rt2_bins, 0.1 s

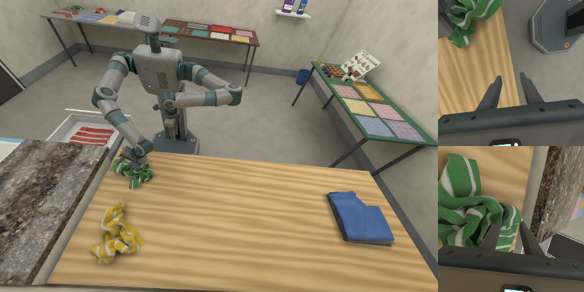R 690 -68 863, 3 -67 -74, 3 -74 67, 46. L 521 214 991, 0 -1 -100, -100 0 0, 47. Base. Camera 1176 465 1752, -63 3 -77, -9 99 11

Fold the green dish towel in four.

0 128 128 128 128 128 128 164 128 128 128 128 128 128 162 128 128 128
